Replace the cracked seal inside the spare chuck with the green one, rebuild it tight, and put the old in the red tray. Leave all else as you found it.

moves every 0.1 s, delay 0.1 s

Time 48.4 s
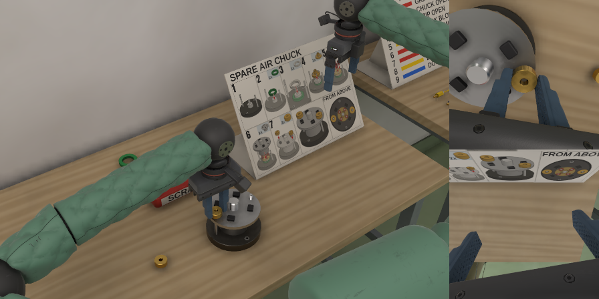C539 R572691552500600500567500574110e674668484 L489726466500600501429501430029e396685381

L501498498500443500500e504484499
L500498498499444500500e505481499
L501498498500444500500
L500498498500444500500e506482499
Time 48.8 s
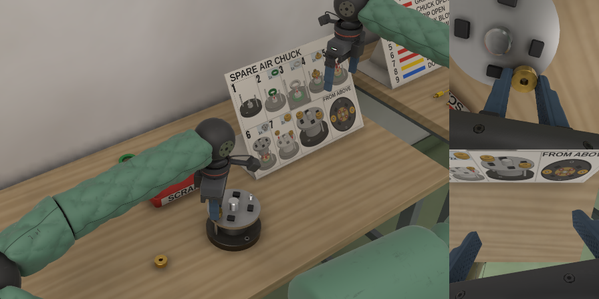C539 R572691552500600500567500574110e674668484 L489726466500600501495501400029e397678380

L501498498500444500500
L500498498500444500500e508480499
L501498499500444500500e509477498
L500498499500443500500
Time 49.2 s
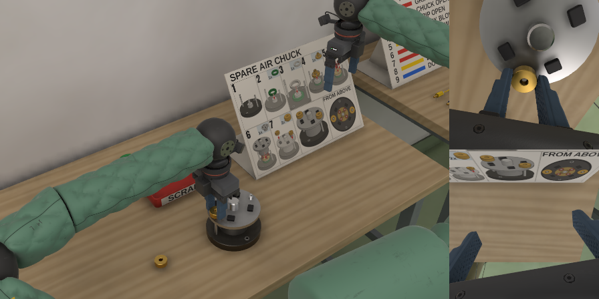C539 R572691552500600500567500574110e674669484 L489726466500600500572501430029e399669377

L500498499500444500500e509479498
L500498499500444500500
L500498499500444500500e512476498
L500498499500443500500
